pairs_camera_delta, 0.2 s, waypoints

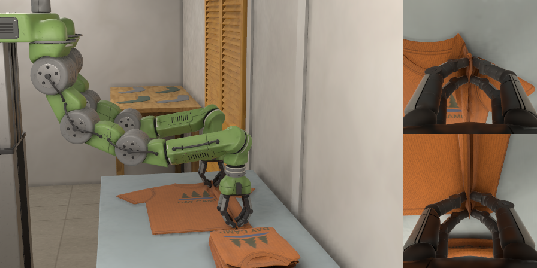R 102 268 1761, 0 98 21, 99 -3 15, 1, tips 18 -9 145, 18 8 144, -18 8 144, -18 -8 144. L 40 185 2156, 0 98 21, 99 -4 15, 1, tips 19 9 144, 18 -7 143, -18 -9 144, -18 7 143. Base. Camera 1425, 0 -98 -21

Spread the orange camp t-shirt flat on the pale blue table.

R: position x=+1 y=-7 z=-1 rotation rx=+0.0 ry=+0.0 rz=+0.1 grip=-1 thumb thumb_x=+0 thumb_y=+24 thumb_z=-14 index index_x=+0 index_y=-33 index_z=-22 middle middle_x=+0 middle_y=-33 middle_z=-22 ring ring_x=+0 ring_y=+33 ring_z=-22 | L: position x=+1 y=-7 z=-1 rotation rx=+0.1 ry=+0.0 rz=+0.1 grip=-1 thumb thumb_x=+0 thumb_y=-22 thumb_z=-13 index index_x=+0 index_y=+30 index_z=-19 middle middle_x=+0 middle_y=+32 middle_z=-20 ring ring_x=+0 ring_y=-31 ring_z=-20
